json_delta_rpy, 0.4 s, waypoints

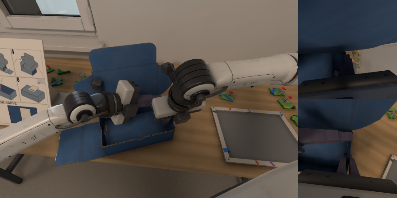R 391 -195 35, 32 -4 -95, -11 -99 0, 9. L 456 -192 86, 19 -89 -41, 7 -40 91, 0. Base. Camera 143 -29 444, 65 -26 -71, -37 -93 0

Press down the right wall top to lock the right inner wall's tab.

{"right": {"position": {"x": -1.2, "y": -0.6, "z": -2.0}, "rotation": {"roll": 0.2, "pitch": 0.5, "yaw": 0.0}, "grip": 0.01}, "left": {"position": {"x": 0.5, "y": 27.6, "z": 13.4}, "rotation": {"roll": 5.1, "pitch": 1.5, "yaw": 0.9}}}
